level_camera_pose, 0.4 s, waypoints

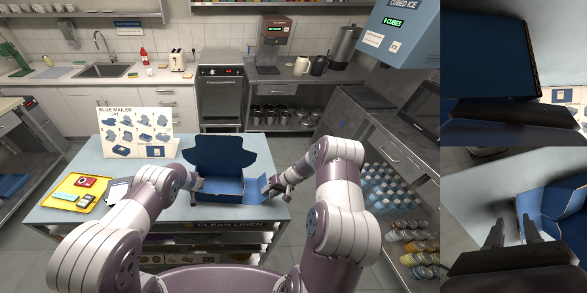R 224 723 445, -41 91 10, -91 -42 6, 40. L -131 741 519, -10 81 57, -98 -16 6, 20. Base. Head 0 43. Camera 1652, 0 69 73, 100 0 0
R556681361459591510409458506040 L467685380490581557402484506020 B500500500 E500500

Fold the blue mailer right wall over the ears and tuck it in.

R556681361459591510409458506003 L467687380486579559403478505012
